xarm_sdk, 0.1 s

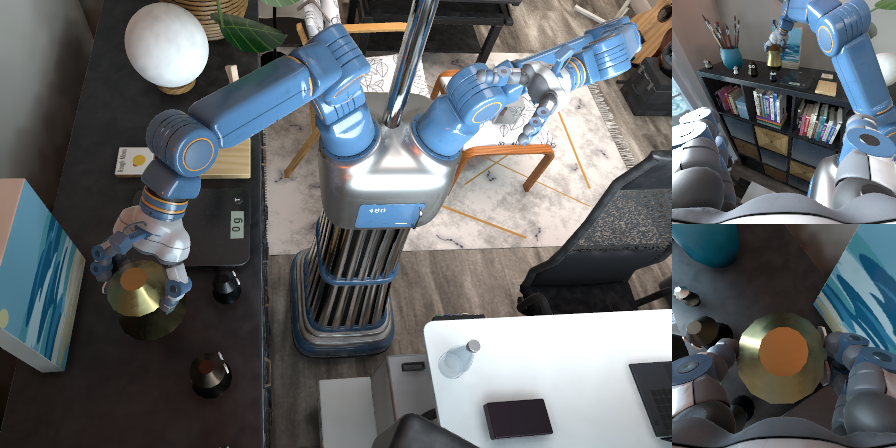R 564 -522 1617, 56 -36 -75, -54 -84 0, 79, tips 0 -53 116, 14 48 117, -17 49 117. L 260 104 1675, 35 -91 -20, -93 -37 7, 115, tips 0 72 116, 15 -71 117, -15 -71 117. Camera 872 -333 2295, -50 13 -85, 9 99 10
right.set_servo_cartesian([563.6, -521.8, 1617.1, -179.9, -41.6, -33.0])
right.set_gripper_position(583)
right.move_thumb(0.0, -52.5, 115.9)
right.move_index(13.8, 48.4, 117.2)
right.move_middle(-16.8, 49.0, 117.2)
left.set_servo_cartesian([260.4, 104.3, 1675.4, 160.7, -77.9, -49.2])
left.set_gripper_position(850)
left.move_thumb(0.0, 72.0, 115.6)
left.move_index(15.2, -70.7, 117.3)
left.move_middle(-15.2, -70.7, 117.3)

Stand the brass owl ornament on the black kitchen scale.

right.set_servo_cartesian([561.7, -519.7, 1623.8, -179.9, -41.9, -33.0])
right.set_gripper_position(472)
right.move_thumb(0.0, -17.1, 106.9)
right.move_index(15.3, 19.3, 111.1)
right.move_middle(-15.3, 19.4, 111.1)
left.set_servo_cartesian([259.2, 105.8, 1675.4, 160.7, -78.0, -49.1])
